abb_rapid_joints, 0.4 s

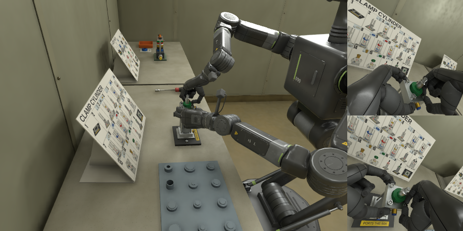R joints 109 19 -109 100 66 -82 106, 522 -57 148, 0 0 -100, 93 -37 0, 0, tips 17 37 104, 19 57 106, 7 43 70, -10 40 63, -21 39 56. L joints 62 40 -74 99 50 -15 95, 543 -9 146, 0 -94 -34, -100 0 0, 52, tips 15 -14 124, 23 -80 125, 6 -81 126, -10 -43 56, -22 -42 51. Torso joints 271. Base. Camera 683 778 614, -9 -85 -53, -100 9 2
T_ROB_R: MoveAbsJ [108.9,19.2,-109.0,100.2,65.6,-82.4,106.0], vmax, fine, tool0;
T_ROB_R: g_MoveTo 0.0;
T_ROB_R: Set_thumb [17.4,37.2,104.5];
T_ROB_R: Set_index [18.7,57.1,106.0];
T_ROB_R: Set_middle [6.7,43.2,70.5];
T_ROB_R: Set_ring [-10.0,39.9,62.7];
T_ROB_R: Set_little [-21.1,39.5,56.4];
T_ROB_L: MoveAbsJ [62.2,40.2,-73.9,99.4,49.6,-15.5,95.0], vmax, fine, tool0;
T_ROB_L: g_MoveTo 51.7;
T_ROB_L: Set_thumb [15.0,-13.7,124.3];
T_ROB_L: Set_index [23.3,-80.3,125.3];
T_ROB_L: Set_middle [6.1,-80.5,125.7];
T_ROB_L: Set_ring [-10.0,-42.6,55.9];
T_ROB_L: Set_little [-21.8,-41.8,50.8];
Set_torso [271.3];
Set_base [0.0,0.0,0.0];

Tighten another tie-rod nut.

T_ROB_R: MoveAbsJ [105.3,4.8,-107.1,77.7,81.7,-106.2,139.5], vmax, fine, tool0;
T_ROB_R: Set_thumb [18.1,44.5,101.6];
T_ROB_R: Set_index [19.6,50.9,103.3];
T_ROB_R: Set_middle [6.7,43.2,67.5];
T_ROB_R: Set_ring [-10.0,39.9,59.7];
T_ROB_R: Set_little [-21.0,39.9,54.0];
T_ROB_L: MoveAbsJ [62.3,40.2,-74.0,99.4,49.8,-15.4,95.0], vmax, fine, tool0;
T_ROB_L: g_MoveTo 36.9;
T_ROB_L: Set_thumb [17.6,-50.6,114.3];
T_ROB_L: Set_index [21.8,-60.8,121.5];
T_ROB_L: Set_middle [5.6,-62.6,121.3];
T_ROB_L: Set_ring [-10.5,-42.1,56.5];
T_ROB_L: Set_little [-21.1,-41.0,51.4];
Set_base [0.1,-0.1,0.0];
